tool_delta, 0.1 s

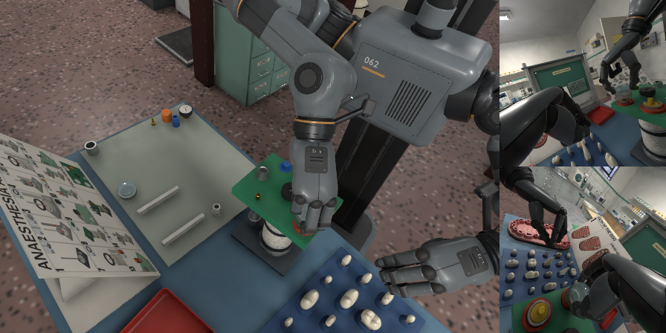R 138 465 287, 0 100 -1, -1 -1 -100, 34, tips 17 20 123, 26 71 125, 6 71 125, -14 43 57. L 260 487 202, -55 82 15, 77 44 46, 0, tips 16 -38 123, 24 -49 124, 6 -50 124, -13 -51 121. Base. Camera 723, 6 77 63, 100 -7 0

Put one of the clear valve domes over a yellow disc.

R501500502501500500485t501512498i500494499m500494498r500500500 L500500500t500497499i500497500m500500499r499499500 B500500500
